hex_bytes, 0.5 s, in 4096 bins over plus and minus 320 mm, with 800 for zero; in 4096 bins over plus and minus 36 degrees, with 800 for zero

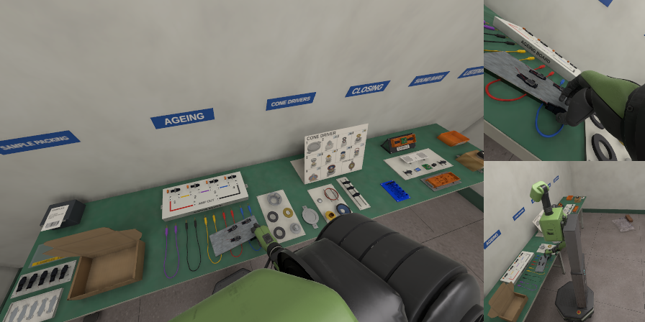R 71 834 221, -17 94 30, -39 -34 86, 25, tips 15 26 124, 24 67 125, 6 67 125, -10 40 66. Base. Camera 857, 0 77 64, 100 0 0

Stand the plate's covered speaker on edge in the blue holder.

8007FA7FE800800800BC0800800800800800800800800800800800800800800800
